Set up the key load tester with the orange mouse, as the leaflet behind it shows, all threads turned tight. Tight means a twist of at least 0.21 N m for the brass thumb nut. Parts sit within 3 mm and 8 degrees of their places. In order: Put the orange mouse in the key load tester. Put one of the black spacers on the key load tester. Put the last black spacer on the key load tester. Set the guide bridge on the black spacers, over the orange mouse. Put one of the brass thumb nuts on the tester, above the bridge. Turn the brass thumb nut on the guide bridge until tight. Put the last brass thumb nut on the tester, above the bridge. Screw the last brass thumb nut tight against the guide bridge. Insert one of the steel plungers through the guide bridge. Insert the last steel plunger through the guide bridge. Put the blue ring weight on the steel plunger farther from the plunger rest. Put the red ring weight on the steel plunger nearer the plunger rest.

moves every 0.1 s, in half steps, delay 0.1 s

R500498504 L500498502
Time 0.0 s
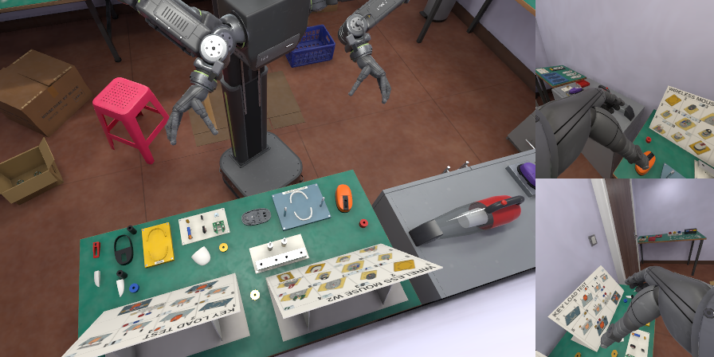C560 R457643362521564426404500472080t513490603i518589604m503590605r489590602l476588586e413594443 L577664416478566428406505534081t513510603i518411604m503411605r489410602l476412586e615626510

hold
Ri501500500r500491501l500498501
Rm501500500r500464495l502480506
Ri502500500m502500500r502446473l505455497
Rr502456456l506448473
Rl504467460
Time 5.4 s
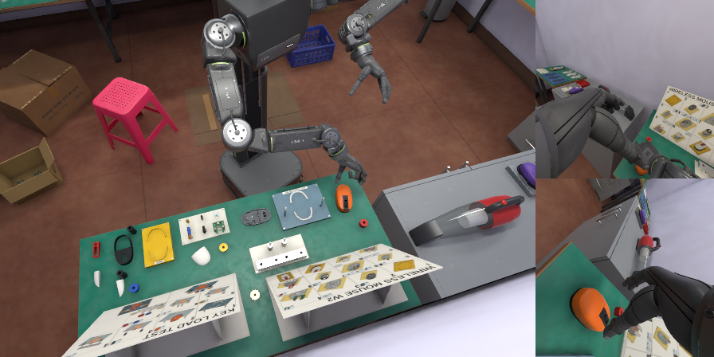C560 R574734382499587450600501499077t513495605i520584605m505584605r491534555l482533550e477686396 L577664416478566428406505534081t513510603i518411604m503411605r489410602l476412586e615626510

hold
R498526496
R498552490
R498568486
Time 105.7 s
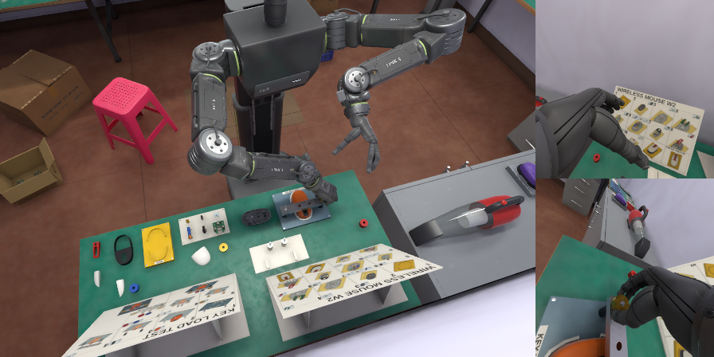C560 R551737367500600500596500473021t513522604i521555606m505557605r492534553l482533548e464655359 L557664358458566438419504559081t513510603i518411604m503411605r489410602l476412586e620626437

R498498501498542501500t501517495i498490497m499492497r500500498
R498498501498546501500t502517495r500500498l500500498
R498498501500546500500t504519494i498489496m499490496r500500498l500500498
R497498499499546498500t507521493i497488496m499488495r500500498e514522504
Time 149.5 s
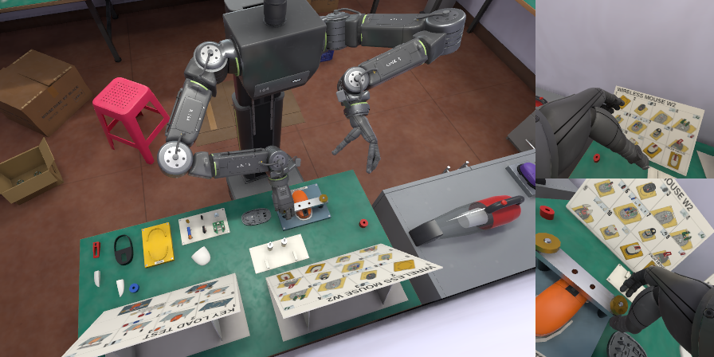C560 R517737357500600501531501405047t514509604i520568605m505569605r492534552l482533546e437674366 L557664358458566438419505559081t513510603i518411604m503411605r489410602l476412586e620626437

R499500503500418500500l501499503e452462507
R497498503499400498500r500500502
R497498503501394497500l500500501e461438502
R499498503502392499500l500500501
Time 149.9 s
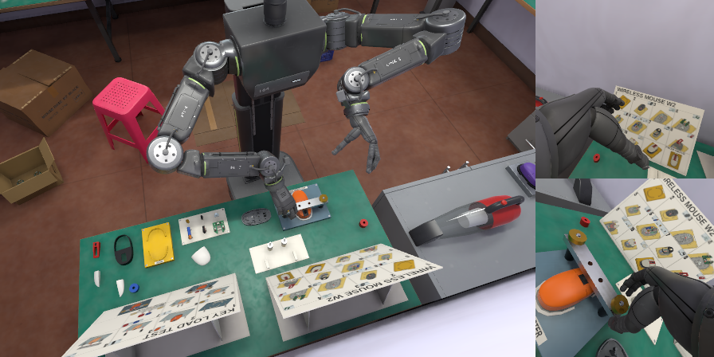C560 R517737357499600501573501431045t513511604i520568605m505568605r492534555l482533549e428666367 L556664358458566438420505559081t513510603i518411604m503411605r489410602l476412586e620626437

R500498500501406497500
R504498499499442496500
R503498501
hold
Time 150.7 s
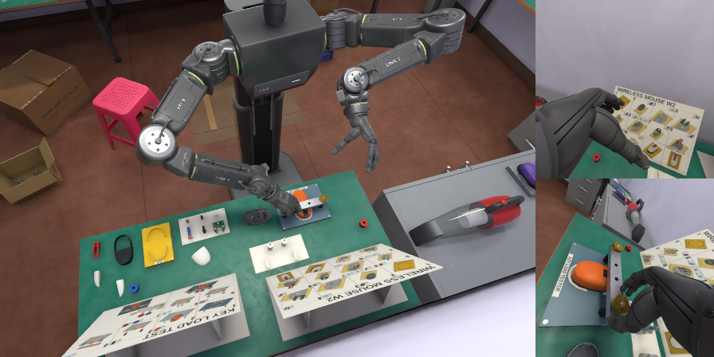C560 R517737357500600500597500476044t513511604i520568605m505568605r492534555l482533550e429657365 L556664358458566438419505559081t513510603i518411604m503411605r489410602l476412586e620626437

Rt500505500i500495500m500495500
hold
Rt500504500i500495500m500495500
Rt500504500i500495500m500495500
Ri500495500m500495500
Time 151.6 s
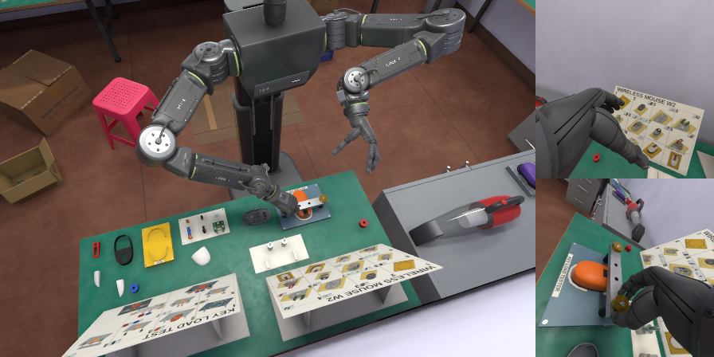C560 R517737357500600500597500476024t513519604i520556605m505556606r492534555l482533550e429657365 L556664358458566438419505559081t513510603i518411604m503411605r489410602l476412586e620626437

Rt500506499i499497499m500497499
Rt501516496i499493498m500493497r500500498l500500498
Rt502526492i498490496m500489495l501500498
R499498503500512500500i498489496m500489495r500500497
R499498503500526500500t502525492i498487496m499487495l501500498
R501498502500538500500m499487494r500500498
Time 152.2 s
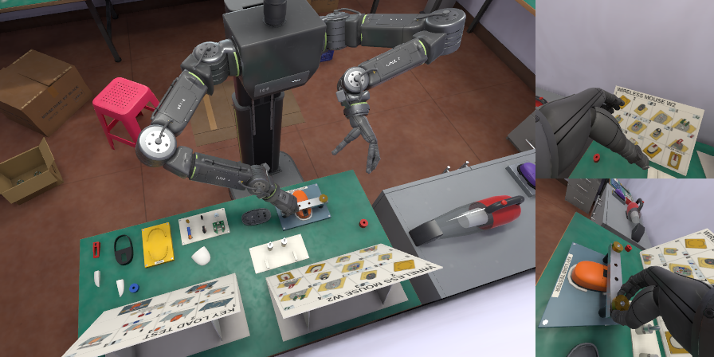C560 R517737357500600501596500472021t513521604i520554605m505555605r492534553l483533548e428660366 L556664358458566438419505559081t513510603i518411604m503411605r489410602l476412586e620626437

R500498500500542500500r500500498l500500498
R498498501498542501500i498489496m500486494r500500498l500500498
R497498499498542501500
R497498499497542499500t508525491r500500498l500500498
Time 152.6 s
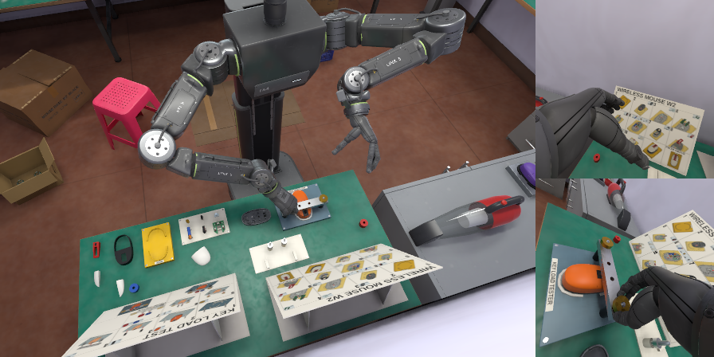C560 R518737358500600501586501449020t508522604i520553605m506556606r492534551l482533546e427666367 L557664358458566438419505559081t513510603i518411604m503411605r489410602l476412586e620626437

R497498499499544498500e513522500
R497498499500544500500t512525491r500501498l500501498
R497498497500542500500m498483493
R495498497498536501500t514524492i498491497
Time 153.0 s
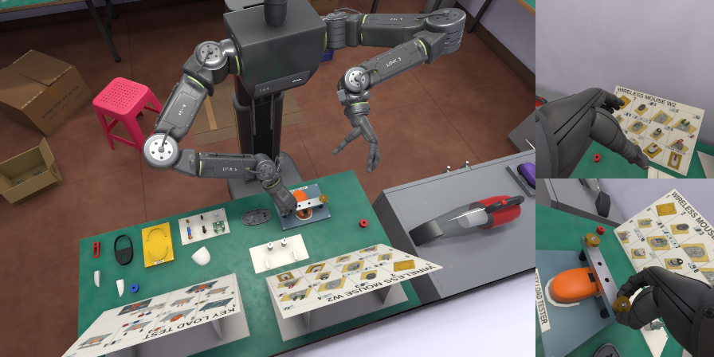C560 R518737358500600501567500426020t506522604i520552605m507557606r492534548l482534543e430670367 L557664358458566438419504559081t513510603i518411604m503411605r489410602l476412586e620626437

R495498497498526501500t515525491r500501499l500501499
R495498497500520500500
R493498498500516500500
R495498497500516500500t516525491r499501499
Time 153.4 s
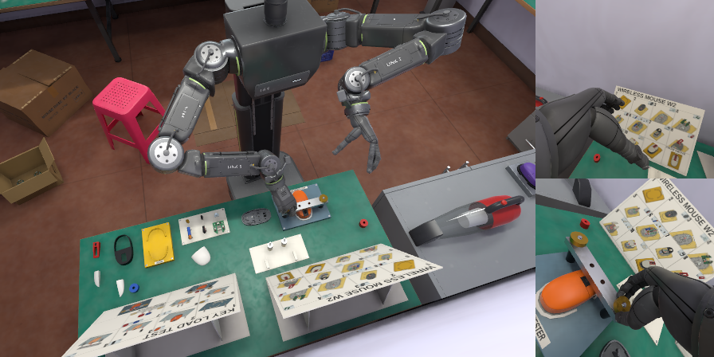C560 R518737358501600500558500418020t507522604i521552605m505557606r492535548l482535543e431672367 L557664358458566438419504559081t513510603i518411604m503411605r489410602l476412586e620626437

R495498497501516502500
Rt517525490i496490496m499483492
R496498499498508501500
hold
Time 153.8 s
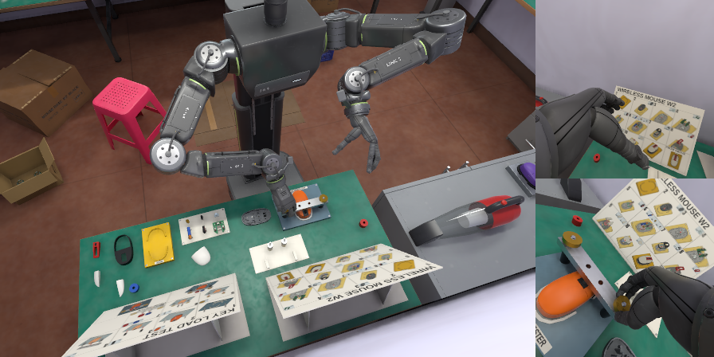C560 R518737358500600501552500414020t509522604i521552605m504557606r491536547l482535542e432673367 L557664358458566438419504559081t513510603i518411604m503411605r489410602l476412586e620626437

hold
R495498497
Rt501516495i498490497m501483494
Rt495496502i500498499m501494498
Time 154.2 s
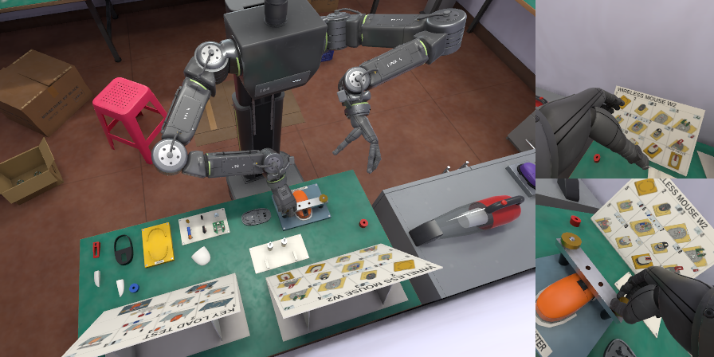C560 R519737357501600500551499414000t526541597i519549604m503554605r491536547l482535542e433673367 L557665358458566438419504559081t513510603i518411604m503411605r489410602l476412586e620626437

R488496502t495483507i501503501m500503501
R489496504t495482506i500505500m499504500
Rt494482506i500504500m499505500
Rt493481506i500504500m499505500
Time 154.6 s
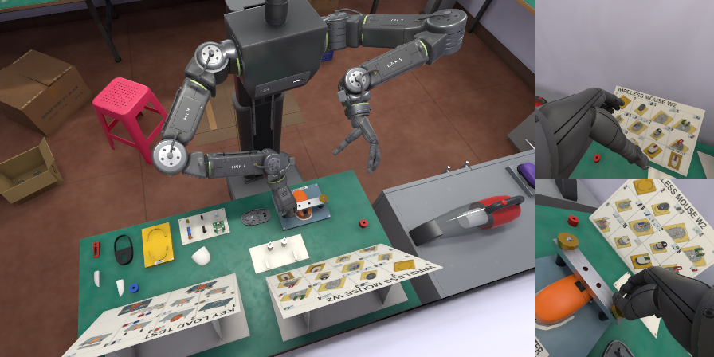C560 R518737357501600499550499413001t527541597i520552604m504557605r491536547l482535542e433673367 L557665358458566438419504559081t513510603i518411604m503411605r489410602l476412586e620626437

R491498505503498501500t493478506i500506500m500506500
R490498507t488466507i500512501m501509500r500498502l500499501
Rt484461505i500511501r500498505l500498504
Rt483468501i500508501m501505500r500499504l500499503
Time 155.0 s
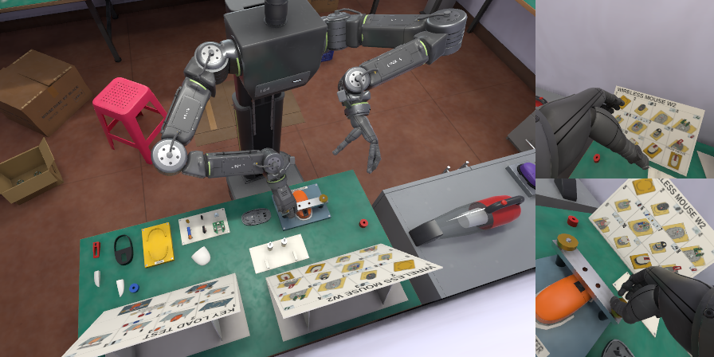C560 R517736358500600500550500413040t518512604i520564605m504566606r491534549l482534544e432673367 L556664359458566438420505559081t513510603i518411604m503411605r489410602l476412586e619626437

Rt493494500m501501500r500500503l501499505
R504498499t500507500
R506490500t503511501i500501500r500500502l501500503
R504486501t502507500e506488494
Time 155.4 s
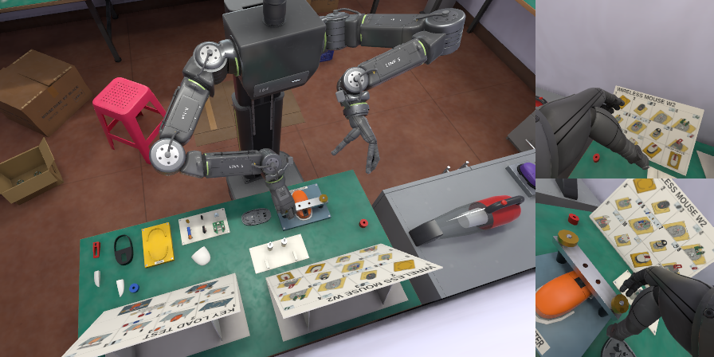C560 R517737357500600501550501414048t511506604i520567605m505568606r491534552l482533548e433672367 L556665358458566438420504559081t513510603i518411604m503411605r489410602l476412586e619626437

R499488503r500500502l500500501
R495492504r500500502l500500501
hold
hold
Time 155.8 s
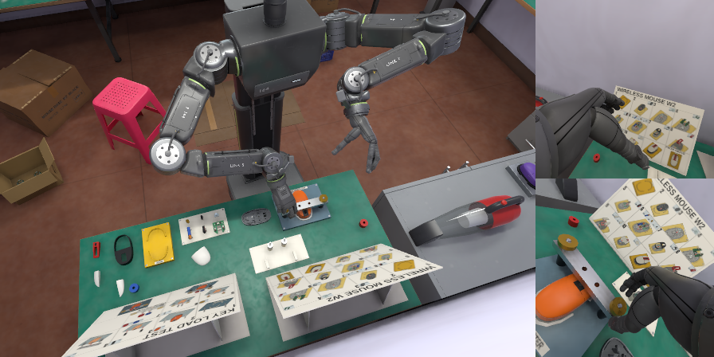C560 R517735357500600501550500414044t512511604i520567605m505567606r491534554l482533550e432671367 L556664358458566438419505559081t513510603i518411604m503411605r489410602l476412586e619626437

Rr500500501
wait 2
R495484497501500497500
R489472487502502493500
R477472467507504487500
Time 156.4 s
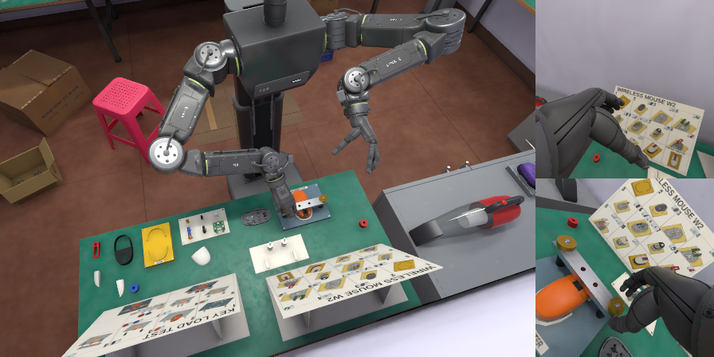C560 R517732356502600501550500414044t512511604i520567605m505567606r491534555l482533550e431670367 L556664358458566438419505559081t513510603i518411604m503411605r489410602l476412586e620626437

R465482450510506480500
R457492436515508474500
R454498433514508472500
R466498452510506480500
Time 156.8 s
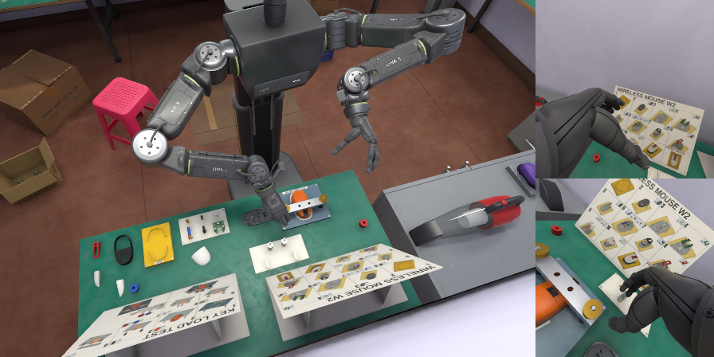C560 R510730346516598509547501411044t512511604i520567605m505567606r491534555l482533550e420666372 L556664358458566438420505559081t513510603i518411604m503411605r489410602l476412586e620626437

hold
hold
hold
hold
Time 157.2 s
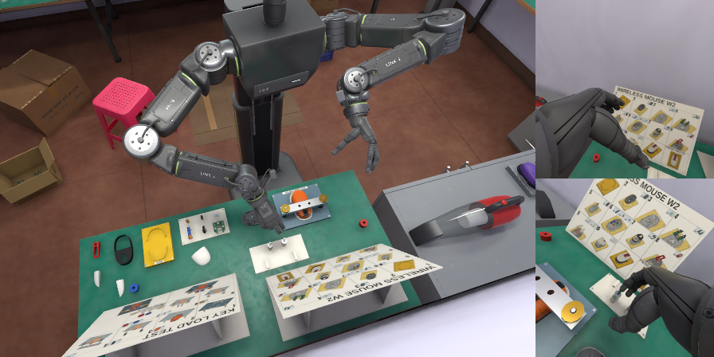C560 R508730343520597511545501411044t512511604i520567605m505567606r491534555l482533550e417666373 L556664358458566438419505559081t513510603i518411604m503411605r489410602l476412586e620626437

hold
Rt500498501i499503501m500496498
Rt500491501i497510501m499482490
Rt500484500i495517499m499472474
Rt500482499i495517498m500475466
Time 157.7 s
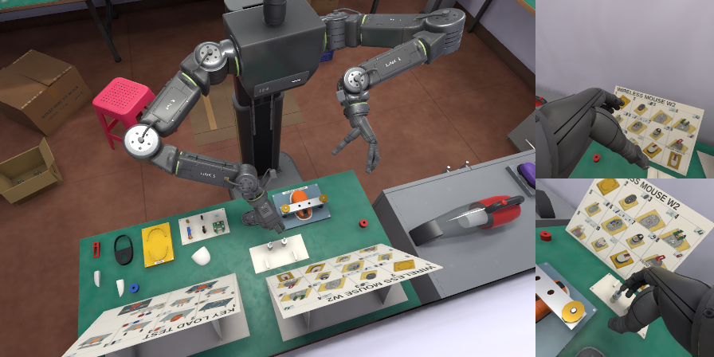C560 R508730343520597511545501411047t512506605i518574607m504556600r491534555l482533550e417666373 L556664358458566438419505559081t513510603i518411604m503411605r489410602l476412586e619626437

Rt500487498i495512497m501487471
hold
Rm501498493
Rm500500496
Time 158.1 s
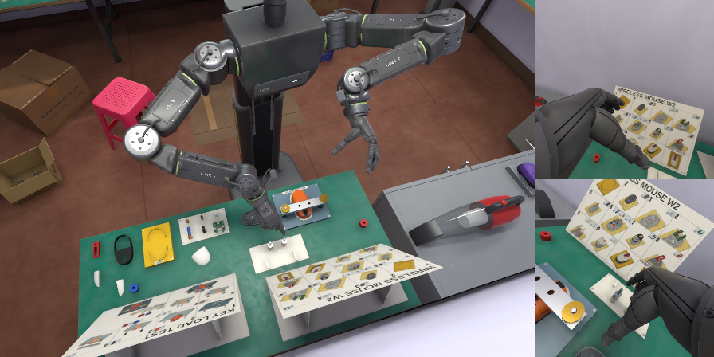C560 R508730343520597511545501411060t512490603i513589604m505537566r491534555l482533550e417666373 L556664358458566438419505559081t513510603i518411604m503411605r489410602l476412586e619626437

Rm500500497
R498500501499500498500t500501501i500495502
R488506481503502491500t500506501i500487502
R472512458509504482500t500512501i500483501
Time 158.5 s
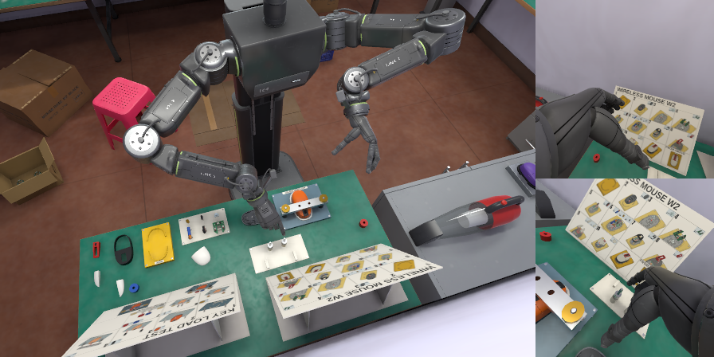C560 R508730343521597511545500411059t512490603i513587604m505536563r491534555l482533550e417666374 L556664358458566438419505559081t513510603i518411604m503411605r489410602l476412586e620626437

R459518442511506476500t500512501i500488500e479490513
R454520435512506473500i500491500
R457518436512508471500i500493500
R461516441511508474500t500504498i500495500
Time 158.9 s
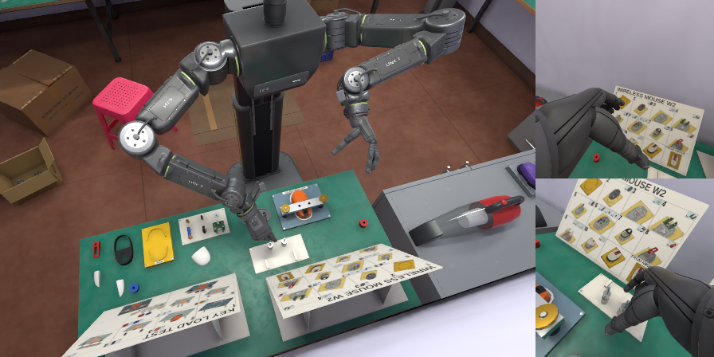C560 R501734331538591518542501409036t512504605i513569606m505536563r491534555l482533550e413664376 L556664358458566438419505559081t513510603i518411604m503411605r489410602l476412586e620626437

R472510458507506481500t500508499i500495500
Rt500510500i500496500
R496500495t500501500i500497500
Rt501508499i501489498m500500498r500500499l500500499
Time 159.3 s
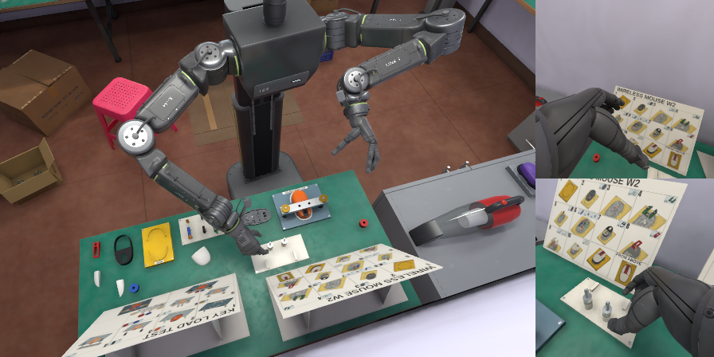C560 R497736325546586520540500408026t512511605i513564605m505536563r491534555l482533550e413663376 L556664358458566438419505559081t513510603i518411604m503411605r489410602l476412586e620626437

Rt500502500i500499500m500501500r500499500l501500500
R501500504t500504500
R511516507m500500501r500500501l500500501
R520536510498500501500t500502500
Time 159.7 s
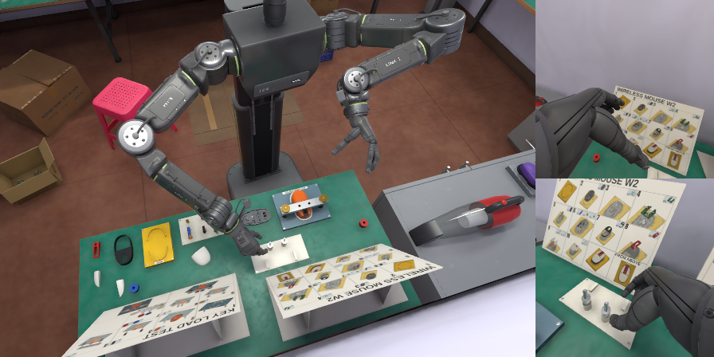C560 R498737325546587520540500408022t513515604i513562605m505537562r491533556l482533550e414664375 L556664358458566438419505559081t513510603i518411604m503411605r489410602l476412586e620626437

R527546512
R525544513
R518532511
R511520509
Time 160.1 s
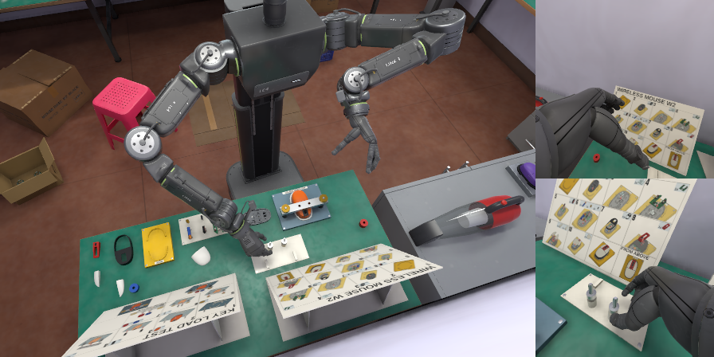C560 R502744327546587519540500408021t513516604i513562605m505537563r491534556l482533550e417670375 L556664358458566438419505559081t513510603i518411604m503411605r489410602l476412586e619626437

R506510505
R503506503
hold
hold
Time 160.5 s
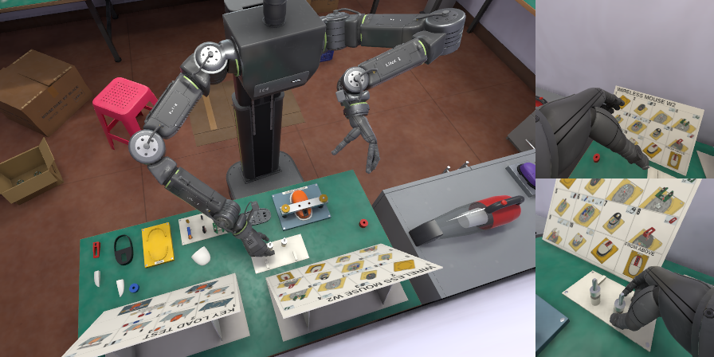C560 R503746327546587519540500408021t513516604i513562605m505537563r491534556l482533550e418672375 L556664358458566438419505559081t513510603i518411604m503411605r489410602l476412586e619626437

hold
Rt500501500i500498500
Rt500505500i500495500
hold
Rt500505500i500495500
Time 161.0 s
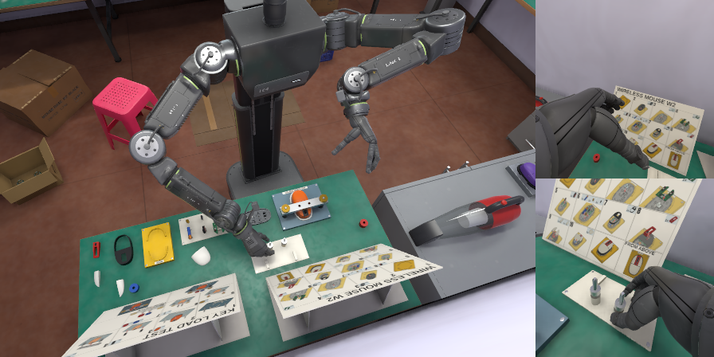C560 R503746327546587519540499408016t513519604i513559605m505536562r491534556l482533550e418672375 L556664358458566438419505559081t513510603i518411604m503411605r489410602l476412586e620626437

Rt500504500i500495500
Rt500504500i500495500
Rt500504500i500495500
Rt499504500i500494500
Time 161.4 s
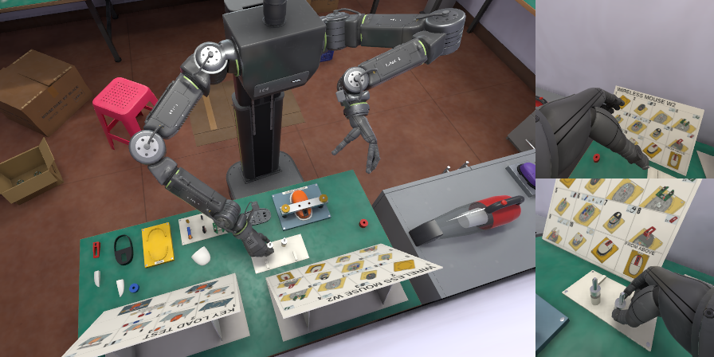C560 R503746327546587519540499408008t513524605i513553606m505536562r491534556l482533550e418672375 L556664358458566438419505559081t513510603i518411604m503411605r489410602l476412586e620626437

Rt500504500i501494500
Rt500503499i500496499r500500499
Rt501508498i501493497m500500498r500500498l501500498
Rt501509497i501492496m500500497r500500497
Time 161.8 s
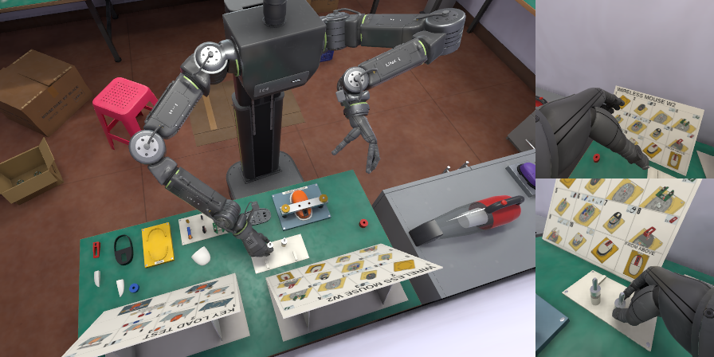C560 R503746327546587519540499408006t513525605i513551605m505537562r491534555l482533549e418672375 L556664358458566438419505559081t513510603i518411604m503411605r489410602l476412586e620626437

R501496504t501511497i502490497
R501482504m500500497r500500498l501500498
R500462506m500500497r500500498
R496444520r500500498l500500498
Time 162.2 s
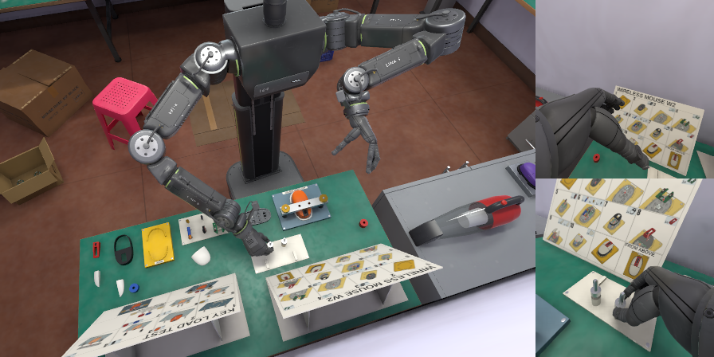C560 R503744327546587519539499408006t513525604i514551606m505537558r492534552l483533547e417671375 L556664358458566438419505559081t513510603i518411604m503411605r489410602l476412586e620626437

R490432541m500500497r500500498l500500498
R481428567
R476428589m500500497r500500498l500500498
R472430603e438462551
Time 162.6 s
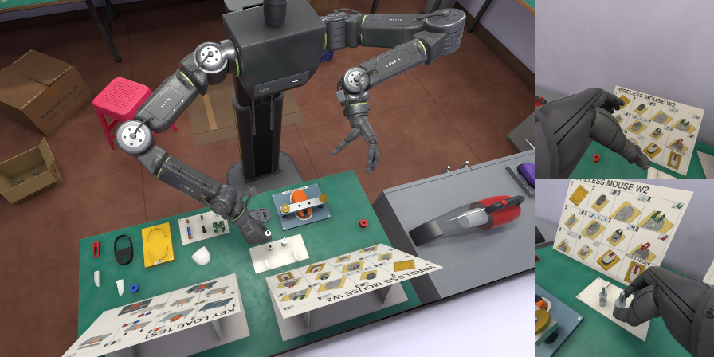C560 R499729340546587518539499408006t512525604i514551606m505537555r492533550l482533545e407666381 L556664358458566438420505559081t513510603i518411604m503411605r489410602l476412586e620626437

R470432606
R471434608t502510498m500501498r500501498l500501499
R472434605
R482446575
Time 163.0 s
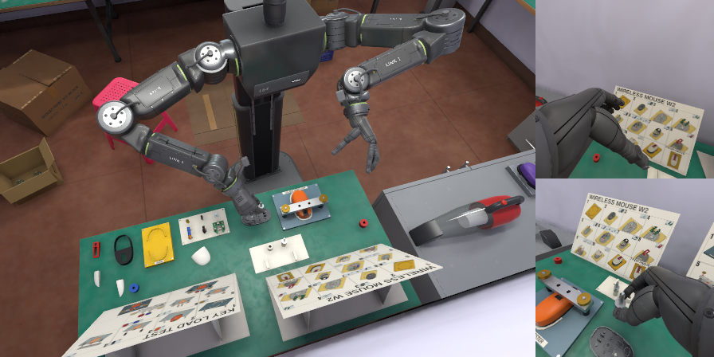C560 R494719356546587518539499408006t513525605i514551606m505538553r492534548l482534544e396659392 L556664358458566438420505559081t513510603i518411604m503411605r489410602l476412586e620626437

R495460531
R512486471r500501499l500501499
R524508423
R532522394
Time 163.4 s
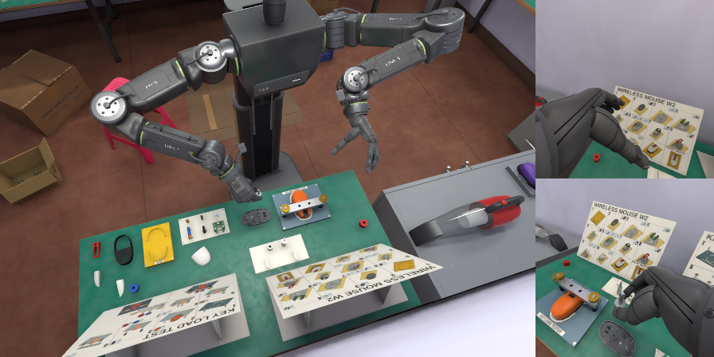C560 R495715354546587519540500408006t513525605i514551606m505538553r492535547l482535543e397658391 L556664358458566438419505559081t513510603i518411604m503411605r489410602l476412586e620626437

R535526384
R535526384e563516434
R534524387
R525516419
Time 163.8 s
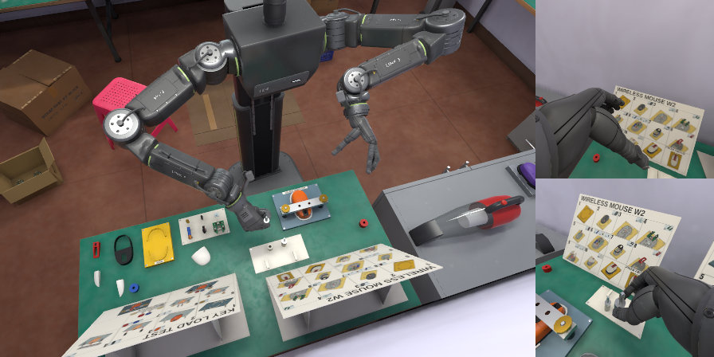C560 R501720333546587520540500408006t513525605i514551606m505538553r492535547l482535543e408661380 L556664358458566438419505559081t513510603i518411604m503411605r489410602l476412586e619626437

R514508458
hold
hold
hold
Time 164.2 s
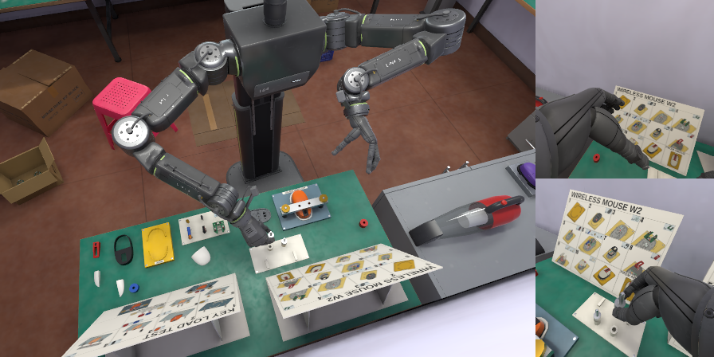C560 R503721327546587519540500408006t513525605i514551606m505538553r492535547l482535543e411662377 L556664358458566438420505559081t513510603i518411604m503411605r489410602l476412586e620626437

hold
R509500510
R537500537501494502500
R580498580501488502500e529532485
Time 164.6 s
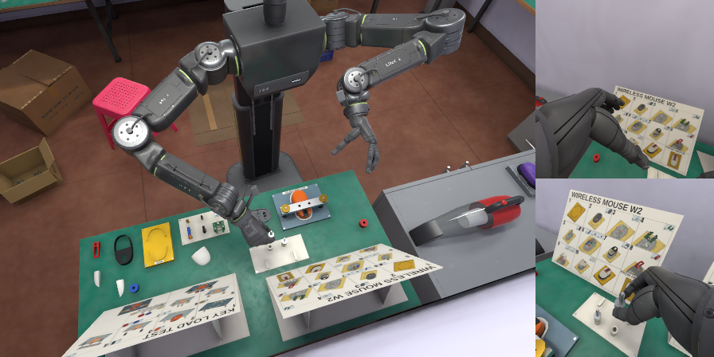C560 R507721331545587520542500409006t513525605i514551606m505538553r492535547l481535543e412663376 L556664358458566438419505559081t513510603i518411604m503411605r489410602l476412586e620626437

R622486627500486500500e548560481
R640466653e568576477
R627444643499502498500e579574477
R593434609499510498500e576560480
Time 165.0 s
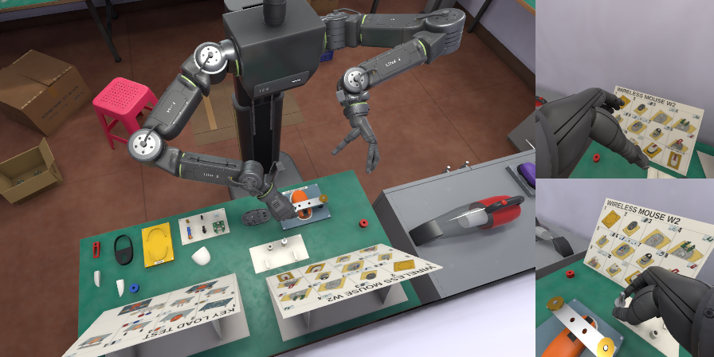C560 R530715356544587522545500410006t513525605i514551606m505538553r492535547l482535543e423675372 L556664358458566438419505559081t513510603i518411604m503411605r489410602l476412586e619626437

R556444571501514497500e559542488
R527466538e536524493
hold
Rt503510497r500501500
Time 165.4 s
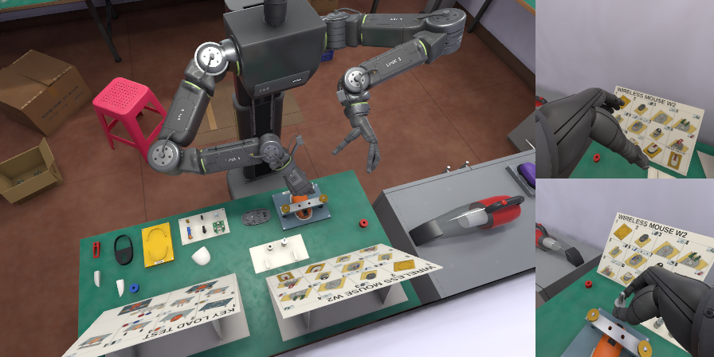C560 R536709362546587520540500408006t513525605i514551606m505538553r492535547l482535543e430680371 L556665358458566438419505559081t513510603i518411604m503411605r489410602l476412586e619626437

R499498503
hold
hold
R503528503t500510497
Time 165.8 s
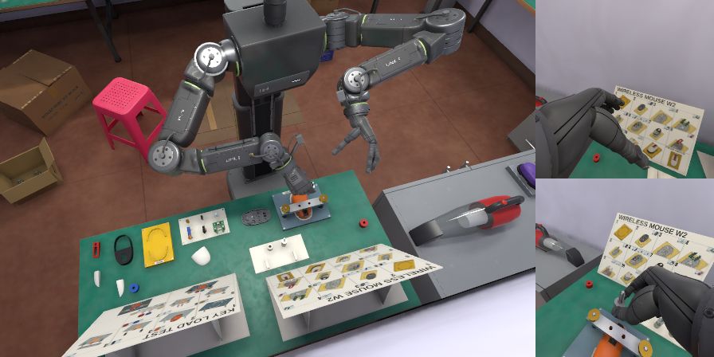C560 R536709363546587520540500408006t515526605i514551606m505538553r492536547l482535543e430680371 L556664358458566438419505559081t513510603i518411604m503411605r489410602l476412586e620626437

R508558506
R511572507
R508568506
R506558505
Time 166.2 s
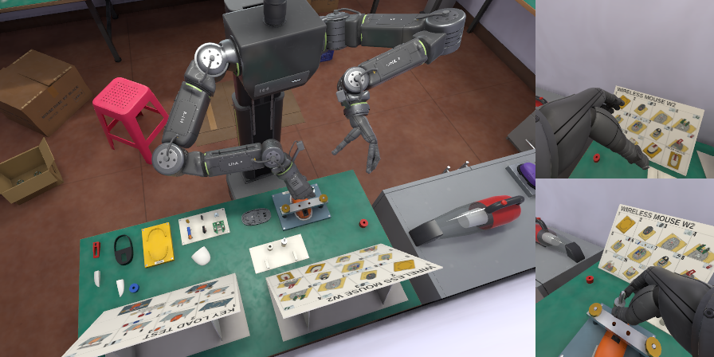C560 R537720363546587520540500408006t515526605i514551606m505538553r492536547l482535543e432686373 L556664358458566438419505559081t513510603i518411604m503411605r489410602l476412586e619626437

R504548505
R501532504
R501520502t499509497i501490497
R501510502
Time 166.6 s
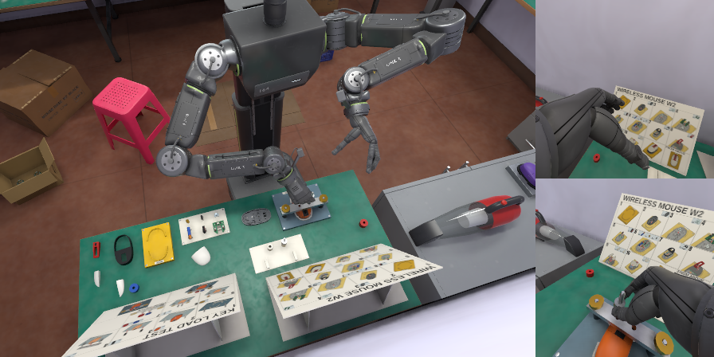C560 R538728364546587520540500408006t515526605i514551606m505538553r492536547l482535543e432690375 L556664358458566438419505559081t513510603i518411604m503411605r489410602l476412586e619626437

R501506502
hold
R499500503
hold
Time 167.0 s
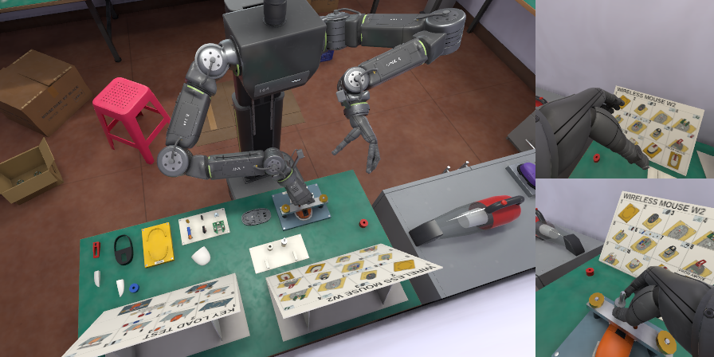C560 R538728364546587520540500408006t514525604i513551606m505538553r492536547l482535543e432690376 L556664358458566438419505559081t513510603i518411604m503411605r489410602l476412586e620626437

hold
hold
hold
R498498501e501492496
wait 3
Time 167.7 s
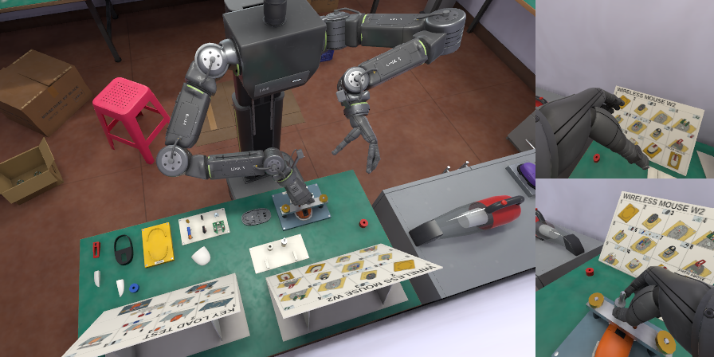C560 R538728363546587520540500408006t514525604i513551606m505538553r492536547l482535543e432689375 L556664358458566438419505559081t513510603i518411604m503411605r489410602l476412586e620626437

hold
R500500500499500503500
R500504500495500504500
R500506500495500506500
R500506500495500506500
R500506500
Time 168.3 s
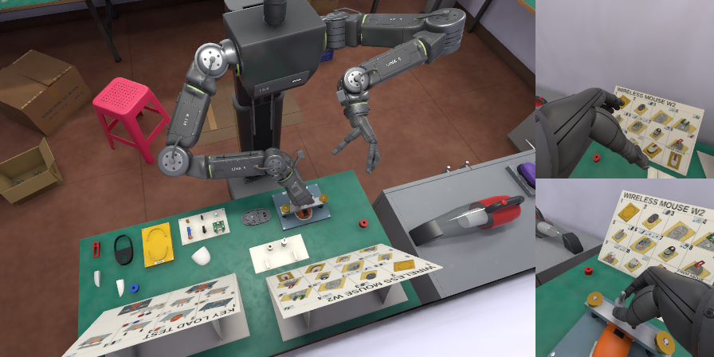C560 R538729363543588518540499408006t514525604i513551606m505538553r492536547l482535543e433689375 L556664358458566438419505559081t513510603i518411604m503411605r489410602l476412586e620626437

R498508501
R499510503
R499510503
R499510503
